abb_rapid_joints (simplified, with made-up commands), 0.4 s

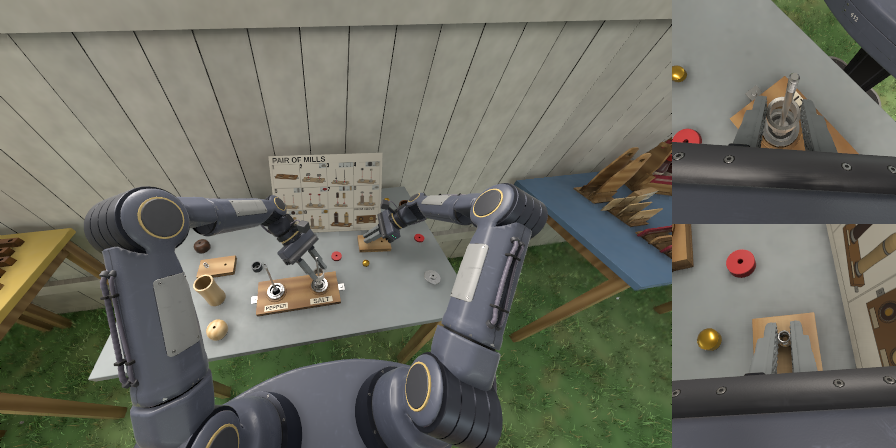R joints 24 50 8 78 23 58 64, 561 -212 43, 9 70 -71, 99 -13 0, 12. L joints -11 49 3 87 19 72 55, 409 -15 110, -50 -50 -71, -71 70 1, 33. Torso joints 522. Base. Camera 53 -13 696, 67 -10 -73, -15 -99 0
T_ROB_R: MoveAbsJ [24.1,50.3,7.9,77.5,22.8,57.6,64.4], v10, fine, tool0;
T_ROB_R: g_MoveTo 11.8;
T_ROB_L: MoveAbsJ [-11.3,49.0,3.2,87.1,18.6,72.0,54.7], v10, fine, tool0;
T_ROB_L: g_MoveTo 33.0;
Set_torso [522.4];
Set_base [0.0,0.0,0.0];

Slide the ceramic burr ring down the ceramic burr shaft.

T_ROB_R: g_MoveTo 0.4;
T_ROB_L: MoveAbsJ [-10.2,52.8,2.8,87.6,18.3,68.1,52.2], v100, fine, tool0;
T_ROB_L: g_MoveTo 0.0;
Set_base [0.2,0.1,0.0];
